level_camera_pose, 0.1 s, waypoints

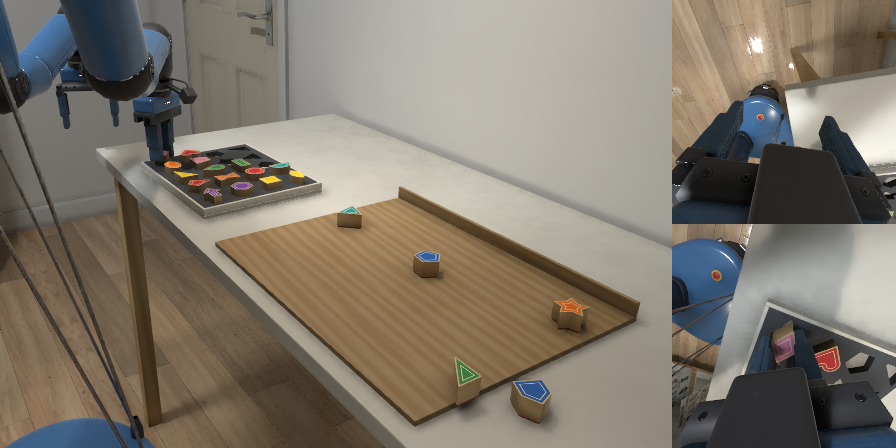R -353 419 1291, 0 100 0, 36 0 93, 26. L -544 394 1436, 0 100 0, 97 0 23, 94. Base. Camera 462, 1 41 91, 100 -2 0
R412605573500600500536500593026 L364598609500600500597500523094 B500500500

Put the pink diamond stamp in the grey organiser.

R412606573500600500536500593023 L364598609500600500598500521094
